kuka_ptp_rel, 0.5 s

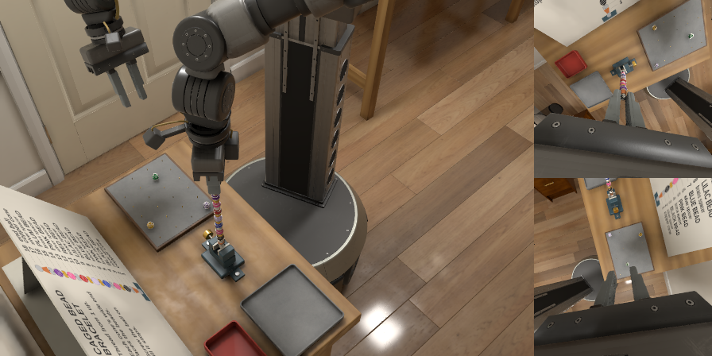R joints 105 41 -110 136 -54 -11 -61, 424 -160 244, 19 36 -91, 88 -47 0, 25. L joints 115 4 -128 90 -54 25 -71, 554 86 252, 0 0 -100, -91 -40 0, 10. Torso joints 831. Base. Camera 1091 429 1045, -57 -26 -78, -41 91 0

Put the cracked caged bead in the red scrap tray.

R: PTP_REL {A1 0.01, A2 0.07, A3 -0.01, A4 0.16, A5 -0.01, A6 -0.11, A7 0.06}
L: PTP_REL {A1 0.14, A2 -0.01, A3 -0.17, A4 0.20, A5 0.39, A6 0.11, A7 -57.80}
L: GRIP(0.4)
